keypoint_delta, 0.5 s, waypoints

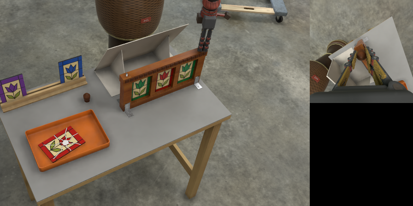R 319 1116 1343, 2 100 -1, 4 -1 -100, 29. Base. Camera 1354, 7 75 66, 100 -9 0

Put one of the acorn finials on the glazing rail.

R498501498544499496456501503
